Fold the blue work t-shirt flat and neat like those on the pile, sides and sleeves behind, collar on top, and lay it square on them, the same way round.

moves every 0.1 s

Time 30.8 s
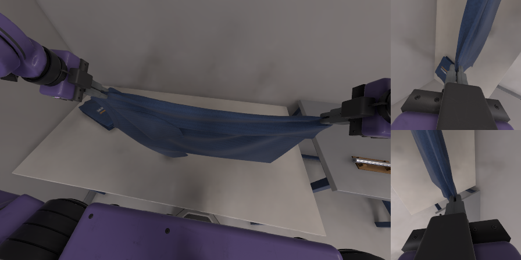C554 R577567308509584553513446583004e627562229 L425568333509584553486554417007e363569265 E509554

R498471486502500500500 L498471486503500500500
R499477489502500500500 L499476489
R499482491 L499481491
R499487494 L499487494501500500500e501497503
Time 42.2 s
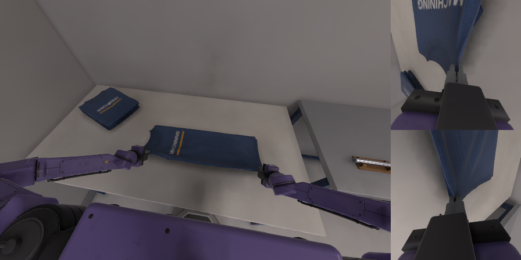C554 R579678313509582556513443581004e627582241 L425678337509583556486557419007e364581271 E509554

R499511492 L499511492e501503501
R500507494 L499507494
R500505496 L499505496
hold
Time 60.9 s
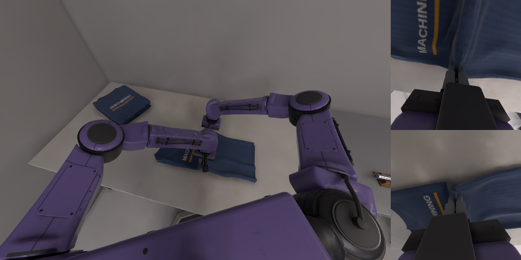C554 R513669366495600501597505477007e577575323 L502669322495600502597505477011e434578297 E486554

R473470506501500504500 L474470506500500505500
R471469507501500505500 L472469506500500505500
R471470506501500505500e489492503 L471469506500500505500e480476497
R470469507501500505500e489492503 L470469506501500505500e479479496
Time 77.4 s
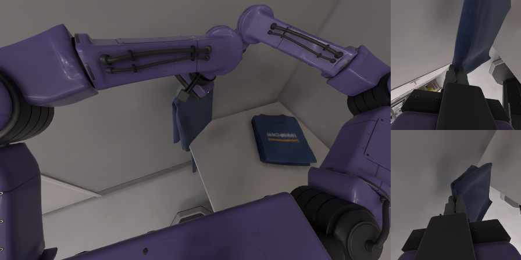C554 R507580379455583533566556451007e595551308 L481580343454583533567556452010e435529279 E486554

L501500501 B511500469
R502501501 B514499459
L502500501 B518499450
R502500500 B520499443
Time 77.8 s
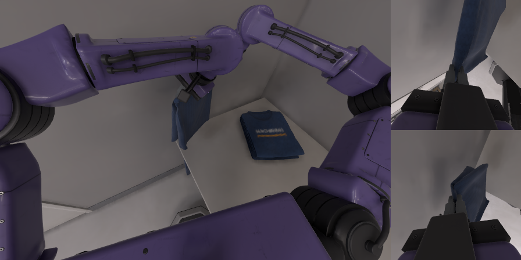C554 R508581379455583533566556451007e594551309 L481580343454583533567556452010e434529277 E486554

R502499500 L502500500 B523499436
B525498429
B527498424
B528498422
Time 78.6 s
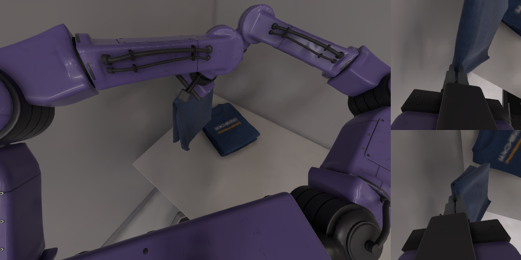C554 R508580379455583533567556451007e594551309 L481580343455583533567556451010e434529276 E486554

L501500499 B527498422
R501500499 B526498427
B524498433
B522498440
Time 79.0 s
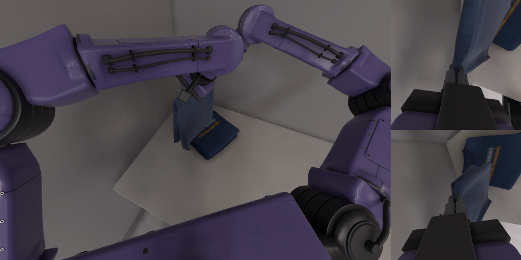C554 R508581379455583533566556450007e594551308 L481580342455583533567556451010e434529277 E486554

R499499499 B519499448
L499499498 B516499457
R498499499 B512499465
L498499498 B509499474
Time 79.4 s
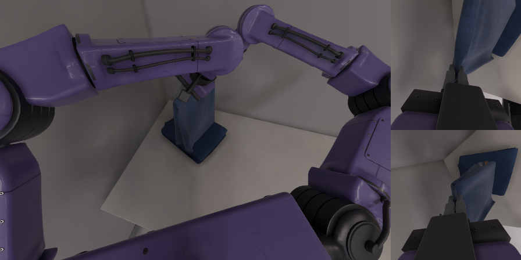C554 R508581379455583533566556450007e595551308 L481580342455583533567556451010e434529278 E486554

B505499485
R498499498500500500500 L498499499
hold
hold
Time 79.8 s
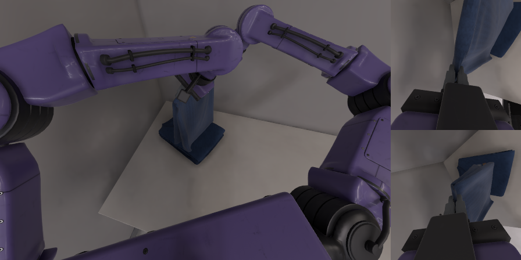C554 R507581379455583533566556450007e595551308 L481580343455583533567556451010e435529280 E486554

hold
hold
B500500500
hold
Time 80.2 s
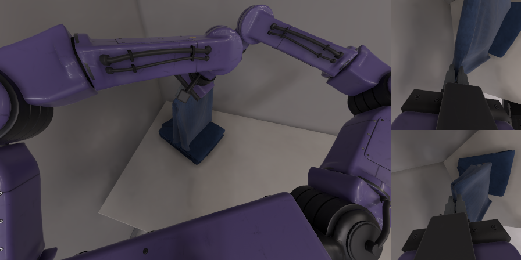C554 R507581379455583533566556450007e595551307 L481580343455583533567556451010e435529279 E486554

hold
hold
hold
hold
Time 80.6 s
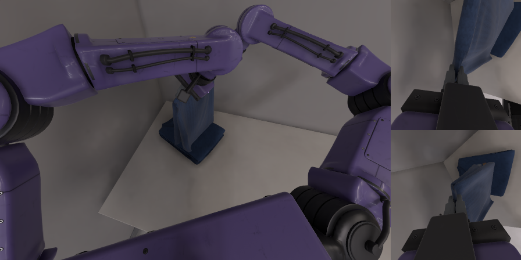C554 R507581379455583533566556450007e595551308 L481580343455583533567556451010e435529280 E486554

hold
hold
hold
hold
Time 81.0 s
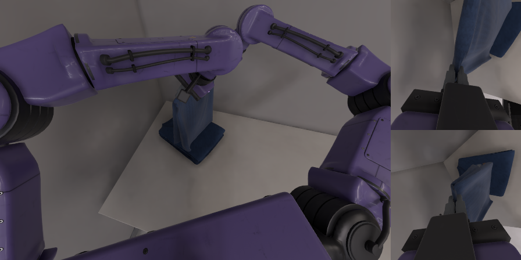C554 R507581379455583533566556450007e595551308 L481580343455583533567556451010e435529280 E486554

hold
hold
hold
hold
hold
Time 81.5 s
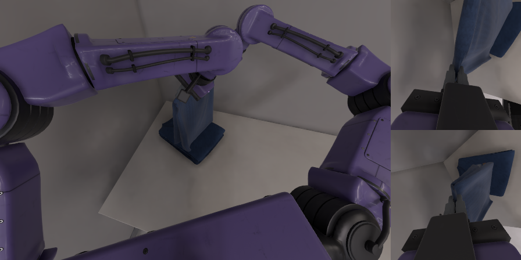C554 R507581379455583533566556450007e595551308 L481580343455583533567556451010e435529280 E486554

hold
hold
R498500502 L498500502
R495500505 L495500505
R491501509501500501500 L490501510501500501500
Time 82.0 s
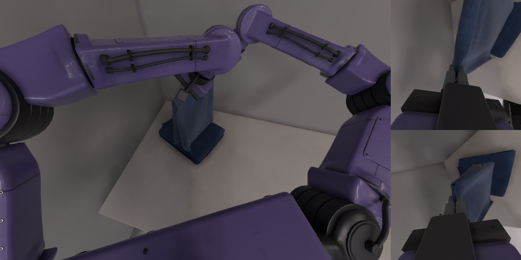C554 R506581380455583533566556450007e594551308 L480580344455583533567556452010e434529280 E486554

R486501514502500502500 L486501515502501502500
R482501519502501503500 L481502520502501503500
R478502523502501503500 L477502524502501503500e491509507
R475502527503501504500 L474502527503501504500e489512509
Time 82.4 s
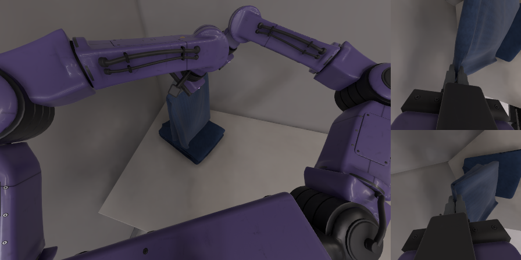C554 R500581387453581535564559451007e589550312 L473581351452580535565559452010e432531281 E486554

R473502529504501504500 L472502530503501504500
R471503531504501505500 L470503532504501505500
R470503532504501505500e470507517 L468503533504501505500
R469503532505501506500e469510517 L468504533504501505500
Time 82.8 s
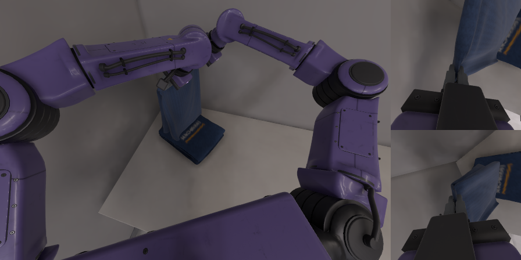C554 R490583398449577539561564453007e579551317 L463582362448576539561565454010e429536284 E486554

R469503532505501506500 L468504533504501505500
R470504531505501506500 L469504532505501506500e492516509
R471503531505501506500 L469504531505501506500e493515508
R472504529505501506500 L471505529505501506500e494515507
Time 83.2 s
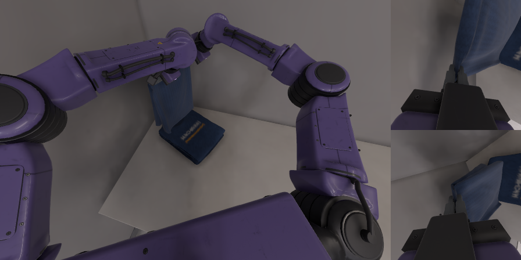C554 R480584409444571543556570456007e567555322 L452584373444571543557571457010e426541287 E486554

R473503527505501506500 L472504528505501506500e496513506
R475504525505501506500 L475504525505502506500e496511505
R477504523505501506500 L477504523505502506500e497511505
R479504520505501506500 L479504520504501506500
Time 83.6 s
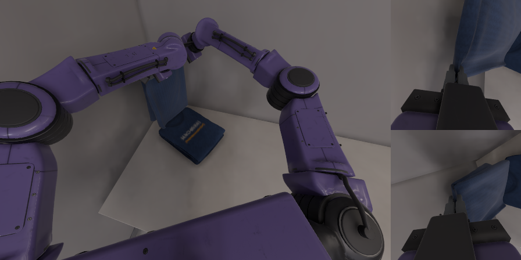C554 R471586417440565546551576460007e556559325 L443586382440565547551576460009e425545289 E486554

R481503518505501506500 L481504518504501506500
R483503515505501505500 L484504515504501505500
R486503513505501505500 L486504513504501505500
R488503510504501505500 L488503510504501504500
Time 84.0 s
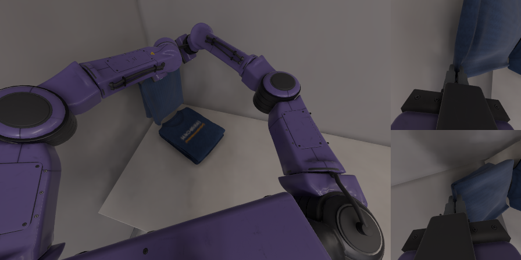C554 R465587423437559550546581463007e547563326 L437587388437559550546581463009e425548291 E486554

R490503509503501504500 L490502508503501504500
R492502507503501503500 L492502506503501503500
R493501505503501503500 L494502505502501503500
R496501503 L496501503502500502500
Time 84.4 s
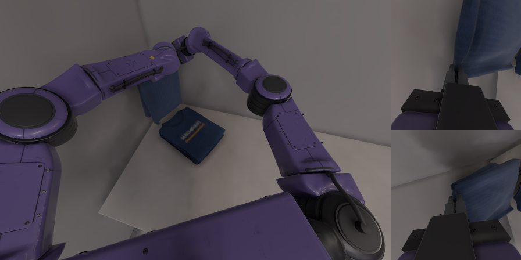C554 R462588425435555553543584465007e543565326 L434588390435555553543584465009e425549291 E486554

R497501502 L498501502
R499500501501500501500 L499500500
hold
hold
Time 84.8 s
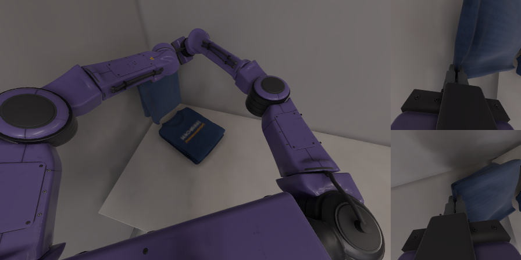C554 R462588426435554553542584466007e543566326 L433588391435554553542584466009e424550291 E486554

hold
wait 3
R500498500
hold
hold
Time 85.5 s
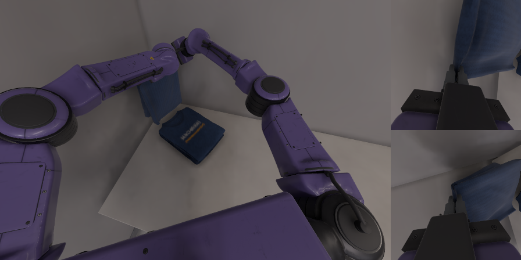C554 R462588426435554553542584466007e542566326 L433588391435554553542584466009e424550291 E486554

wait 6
R500500499 L501500500
R501501499 L501501499
R502503498 L502503498
R503505497 L503505497
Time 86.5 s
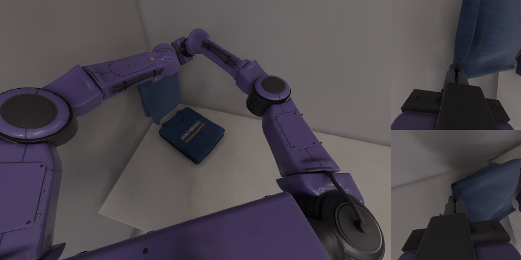C554 R462589426435554553542584466007e543566326 L434589390435554553542584466009e425550291 E486554

R504506497500500500500 L504506497
R506508496 L505508496
R507510495499500499500 L506510495e498504502
R508512493 L507512493499500499500
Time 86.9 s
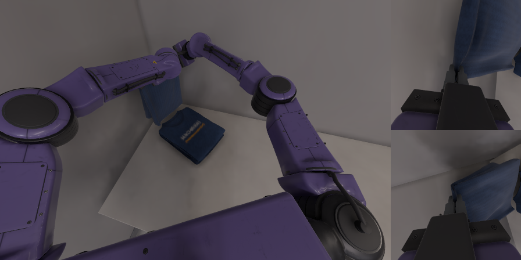C554 R464592424435554553542584466007e548566326 L435592389435554553542584466009e425550291 E486554

R509513492 L509513492
R511514491499499499500 L510513491499500499500
R513514489e523503500 L513514489499500499500
R515514487498500499500e525502499 L516515487499500499500
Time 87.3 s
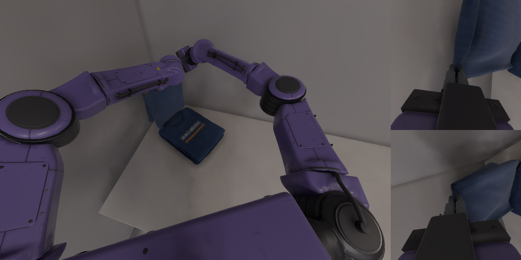C554 R467597421435556552544583465007e554566327 L439597386435556552544583465009e424551292 E486554

R518516485498500498500 L518516485498500498500
R520516484498500497500 L520516484498500498500
R520517483498500497500 L520516483498500497500
R520518483498500498500 L520518483498500497500
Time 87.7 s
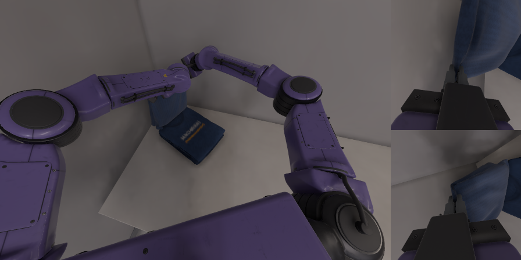C554 R474603416437559551546581463007e564566326 L445603381437559551546581463009e426551292 E486554

R520519483498500498500 L519519484498500497500e504504502
R520520484497500497500 L520520484497500498500e505506502
R519520484 L520520484497500498500
R519520484497499497500 L520521484497500498500
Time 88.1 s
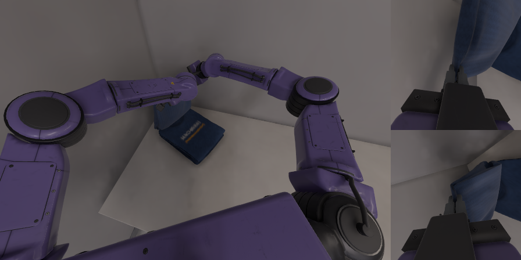C554 R481610410439562550548578461007e572565324 L452610375439562549548578461009e428552293 E486554

R519521484498499497500 L519521484498500497500
R519521484497500497500e518504494 L519521484498500497500
R518521485498500497500e517504494 L518521484498500497500
R518521485497500497500e516504494 L518521485498500497500
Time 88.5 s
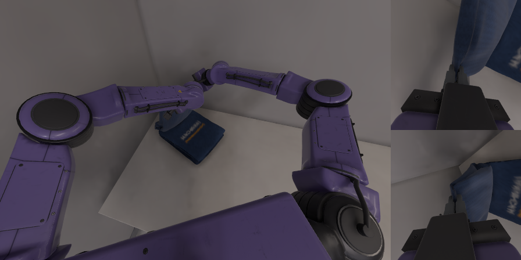C554 R487617405441566548551576459007e579566321 L459617370441565547551576459009e430554293 E486554

R518521485e516504494 L518521485497500497500
R519522485497500497500e516504493 L519522485497500497500
R518522485497500497500 L518522485497500497500
R518522485497500497500 L518522485498500497500
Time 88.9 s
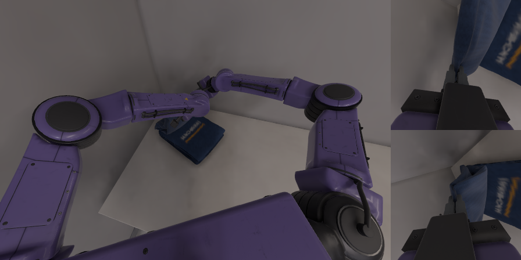C554 R494624400443569546554573457007e584567319 L466625365443569545554572457009e433556294 E486554

R518523485498500497500 L518522485498500497500e506510502
R518522485498500497500 L518522485498500497500
R518523485498500497500 L518522485497500497500
R518522485497500497500 L518522485497500497500
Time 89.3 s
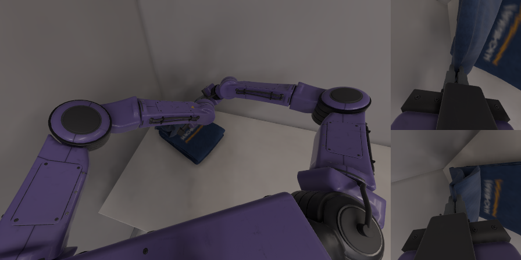C554 R500632395446572544556570455007e589568317 L472633360446572544556569455009e436560295 E486554

R518523485497500497500 L518523485497500497500
R518522485497500497500 L518523485498500497500
R518523485498500497500e512507493 L518522485498500497500e508513501
R518522485498500497500e511508493 L518522485498501497500
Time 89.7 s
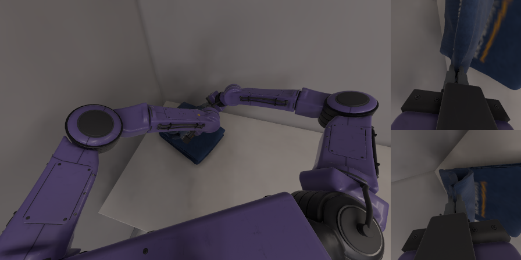C554 R507640390448575542558566453007e593569314 L478641354448575541558566453009e440563295 E486554

R518523485498500497500e512508492 L517522486498501497500
R517522486498500497500 L517523486498500497500
R517523486497500498500 L518523486498500497500e511517501
R518523486497500498500 L518523485498500498500e508524501
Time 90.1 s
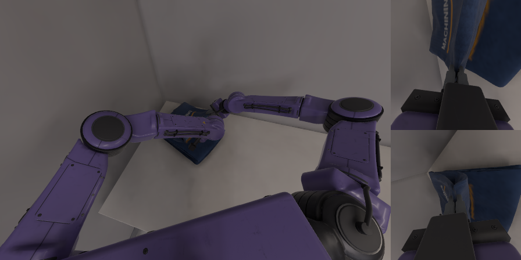C554 R513649385451577540560563452007e597572311 L484649350451578540561563452009e444569295 E486554

R517522485498500498500 L518522485498500498500e506523500
R517522485498500497500e507503495 L517521486498500498500e506524500
R516521486e509505492 L516521486e504525498
R515519487498500498500 L515520487499501497500e502526499
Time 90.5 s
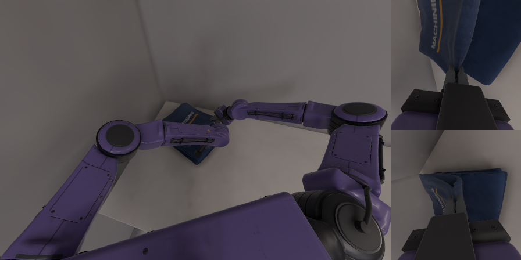C554 R519657380453580538562561450007e600574309 L491657345452579538562561450009e446578295 E486554

R514518489498500498500 L514518488499501497500e503526499
R513516490 L513515490499500498500e503519497
R512514491499500498500 L512513490498500498500e506514497
R510512491499500498500 L510512492e507510497
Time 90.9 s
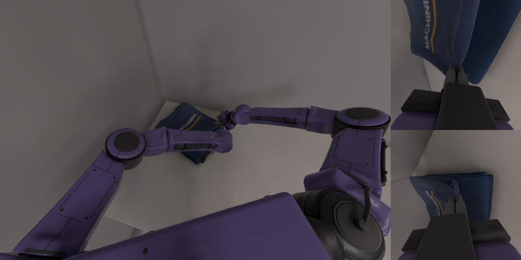C554 R524662376454581537563559449007e603576307 L495662341454581537563559449009e448585294 E486554

R509510492 L509511492e505510497
R507509493499500499500 L507509493499500499500e504512498
R506507495499500499500 L506507494e502512498
R505506496 L505505496e501511498
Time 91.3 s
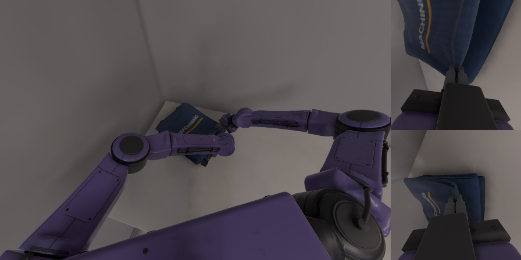C554 R526665374456582536564557449007e604577305 L498666339455582536564557448009e449588294 E486554

R503504497499500499500 L504504497500500499500e500508498
R502502498
hold
R501500499 L500501499
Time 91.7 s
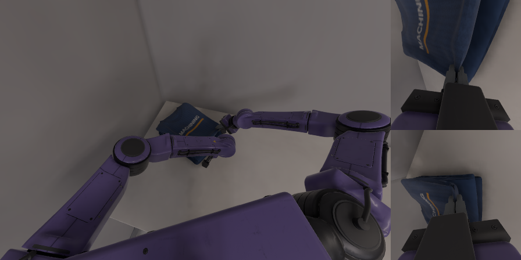C554 R527667373456583535564556448007e604577305 L499667338456582536564557449009e449591293 E486554

hold
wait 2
R502503498499500498500 L502503498498500498500
R504506496498500497500 L505506496497500496500
R506508495497500496500 L506508495496500495500
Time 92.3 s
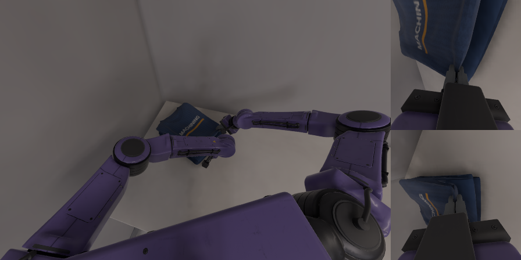C554 R528668372457584535565555448007e604577305 L500668337457584534565555448009e449591293 E486554

R506508495496500496500 L506507495497500496500
L504505496497500497500
R502503498498500498500
hold
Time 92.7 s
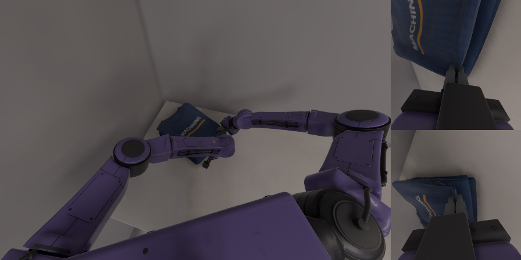C554 R530669371460586532567551446007e604577306 L501670336460586532567551446009e449592293 E486554

hold
R501499499500500499508 L502499499500500499510
R501497499500500499523 L501496499500500499521
R501495499499500499500 L501494500
